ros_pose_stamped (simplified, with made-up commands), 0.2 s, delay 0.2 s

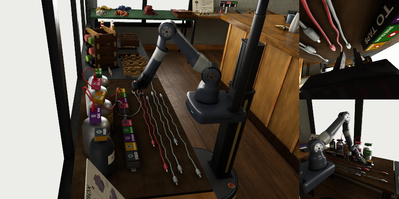R 467 -284 62, 17 -69 -71, 97 24 0, 28. Base. Camera 698 1295 891, -18 -85 -49, -98 17 6
pose: {position: {x: 0.4674, y: -0.2838, z: 0.0621}, orientation: {x: 0.572, y: 0.726, z: -0.235, w: 0.301}}
gripper: {position: 0.0281}
base: {forward: 0.0000, left: 0.0000, turn_left: 0.000}

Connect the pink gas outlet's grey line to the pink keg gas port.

pose: {position: {x: 0.4716, y: -0.3099, z: 0.0409}, orientation: {x: 0.572, y: 0.726, z: -0.235, w: 0.301}}
gripper: {position: 0.0251}
base: {forward: -0.0001, left: 0.0001, turn_left: 0.000}
